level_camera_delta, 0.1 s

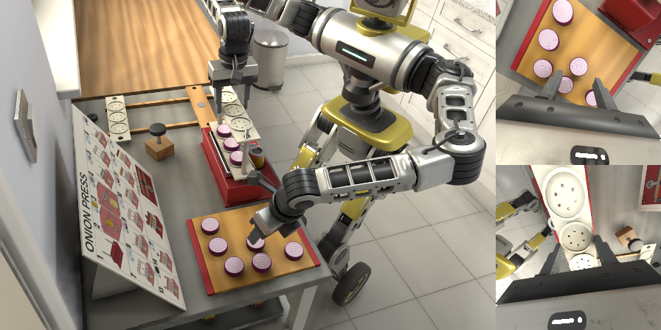R -4 586 864, 0 100 0, -94 0 -33, 57. L 84 714 567, -22 94 27, 78 0 63, 58. Base. Camera 801, 4 67 74, 100 -6 0

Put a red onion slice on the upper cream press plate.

R500499500499500500495 L499505501 B500500500
